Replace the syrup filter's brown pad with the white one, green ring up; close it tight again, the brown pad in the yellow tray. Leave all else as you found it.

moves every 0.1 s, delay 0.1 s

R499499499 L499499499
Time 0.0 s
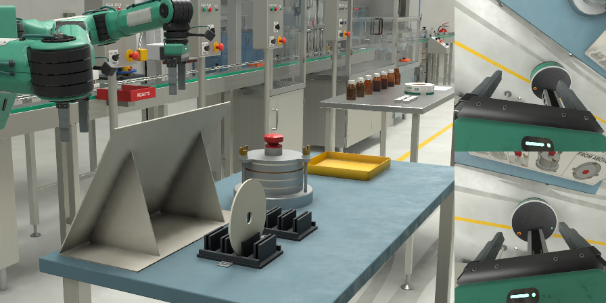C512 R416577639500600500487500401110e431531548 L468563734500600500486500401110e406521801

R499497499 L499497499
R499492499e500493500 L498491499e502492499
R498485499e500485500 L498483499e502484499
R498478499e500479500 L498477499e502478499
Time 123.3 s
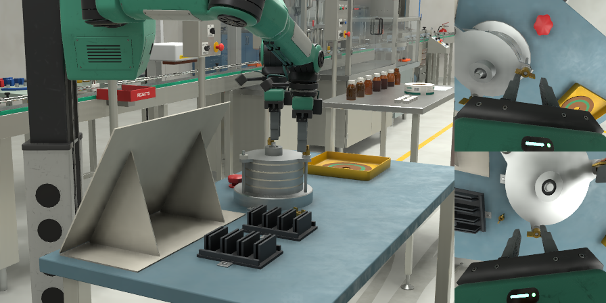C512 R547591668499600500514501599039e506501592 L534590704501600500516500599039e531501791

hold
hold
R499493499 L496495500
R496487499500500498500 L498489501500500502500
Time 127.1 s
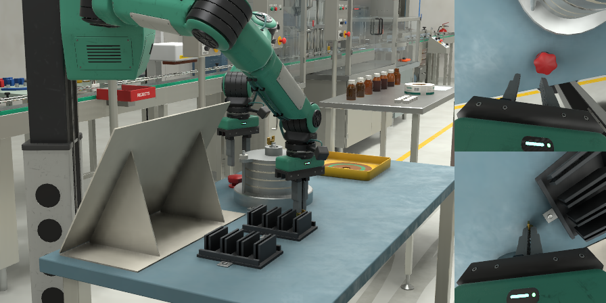C512 R543622642500600500418500442003e497511584 L510612723500600500420500440039e526525808

R499479501500497500500
R498467502500484500500e496481495
R497456503500470500500
R497449503500461500500
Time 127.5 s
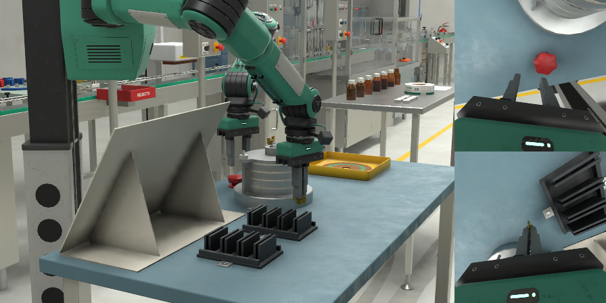C512 R543611642501600500429500429003e495506582 L510612723500600500420500440039e526525808

R496448504500455501500
R491452508499454501500e493477496
R486460515499454500500e496479498
R479470522499454500500
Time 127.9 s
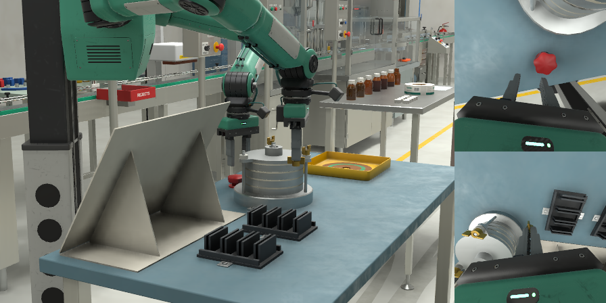C512 R540590645501600500489500401003e490495578 L510612723500600500420500440039e526525808

R473479527499454501500
R468488532500454501500
R465495536500456500500e516495513
R465499535500459500500e519496516
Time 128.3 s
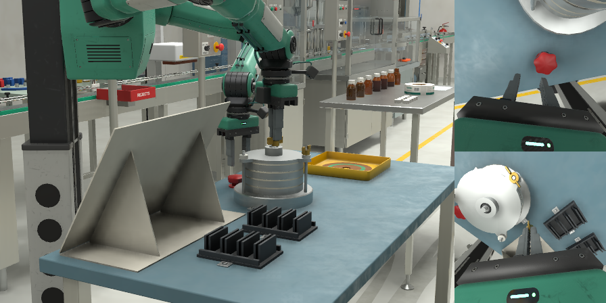C512 R528582657500600500557500418003e491491579 L510612723500600500420500440039e526524808

R468499532500464500500e519497516
R475499525500473501500e517498515
R483499516500482501500e512499511
R490500508500491500500e506500505
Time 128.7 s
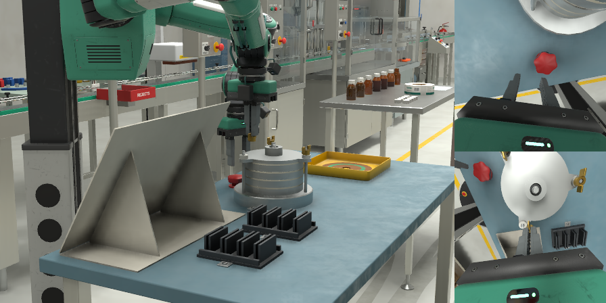C512 R515582669500600500590500457003e500489586 L510612723500600500420500440039e526525808

hold
hold
hold
R495505500
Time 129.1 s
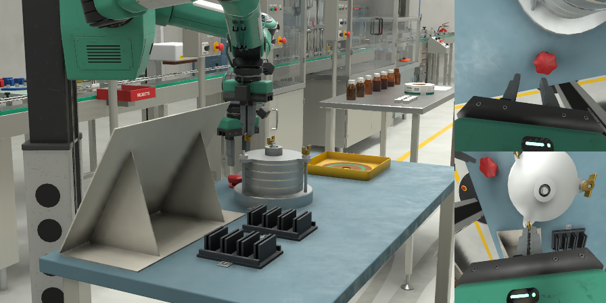C512 R514582670500600500591500459003e500489587 L510612723500600500420500440039e526525808

R490511500500500500500
R492513500
R496511500
R498509501
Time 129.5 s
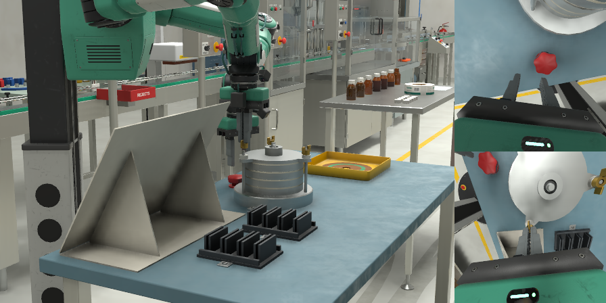C512 R511588669500600500591500459003e501492587 L510612723500600500420500440039e526525808

R499507501500504500500
R499504501500522500500
R500501501500541500500e499507498
R500501501500549500500
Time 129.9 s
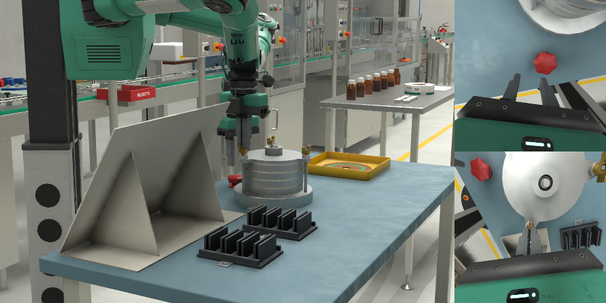C512 R511590669500600500579500439003e501495586 L510612723500600500420500440039e526525808

R500500501500551500500
R500500501500552500500e497510496
R500499501500552500500
R500497502500551500500
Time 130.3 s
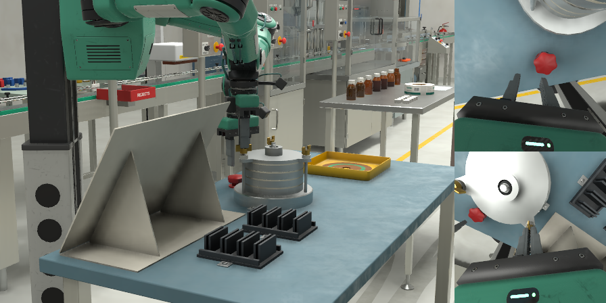C512 R511590669500600500513500401003e499498585 L510612723500600500420500440039e526525808

R500496502500548500500e498505498
R500495502501530499500
hold
R500495502500502500500
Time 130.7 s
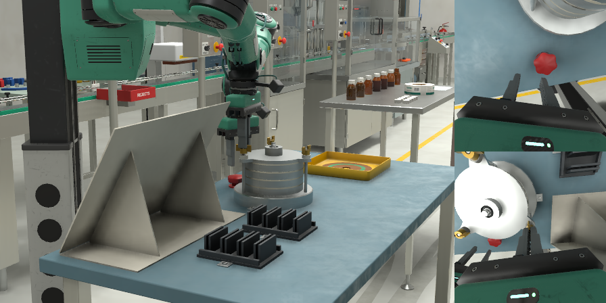C512 R511590669500600500459500409003e498502584 L510612723500600500420500440039e526525808

hold
hold
R500495502500499499536
hold
